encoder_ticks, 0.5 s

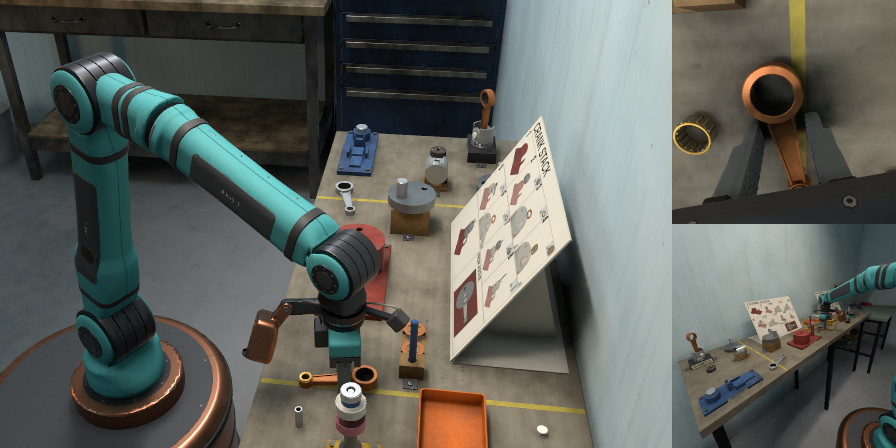R joints 44 6 102 0 72 140, 522 -447 13, 0 0 -100, -8 -100 0, 36. Camera 423 -1263 853, 9 83 -55, 99 -11 -1
2549,2113,3213,2046,2864,3646,36

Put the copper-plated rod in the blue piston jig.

2550,2111,3208,2049,2869,3644,10
